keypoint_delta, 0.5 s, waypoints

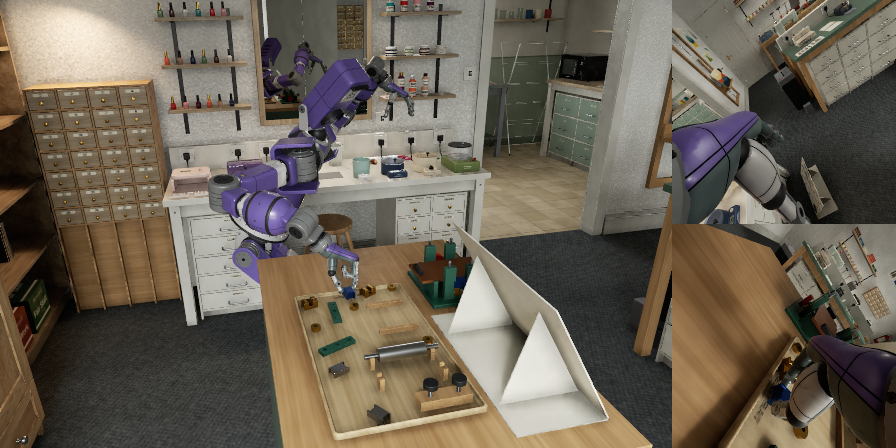R 13 685 1223, 11 95 -29, 94 0 35, 8, tips 15 31 124, 15 64 125, 7 44 64, -10 42 56. L 260 375 2160, 0 100 0, -97 0 -24, 96, tips 15 12 123, 21 -106 124, 4 -106 125, -13 -107 122. Base. Camera 1580, -1 37 93, 100 2 0

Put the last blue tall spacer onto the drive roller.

R482507485526500506507500508t505539479i508460478m500501499r500501499 L500500500 B500500500
